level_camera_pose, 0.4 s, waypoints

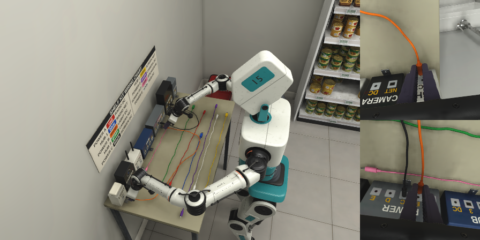R -179 1369 1265, -48 87 16, -31 0 -95, 11. L -345 1370 761, -34 94 11, -30 0 -95, 11. Base. Camera 1431, -5 72 69, 100 6 0
R455842566452587516469500405011 L414842440466594511470500405011 B500500500

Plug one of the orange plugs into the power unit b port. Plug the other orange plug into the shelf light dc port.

R452845568452587515469500405000 L411845441466593511470500405000
